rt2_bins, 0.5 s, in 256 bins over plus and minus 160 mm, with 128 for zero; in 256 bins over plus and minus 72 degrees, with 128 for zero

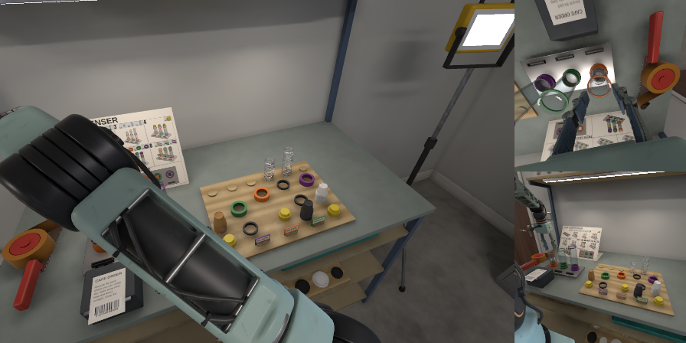R 581 382 170, 14 1 -99, -7 100 0, 55. Base. Camera -1 104 692, 71 -27 -65, -36 -93 0

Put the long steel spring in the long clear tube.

0 141 86 175 128 127 128 154 128 128 128
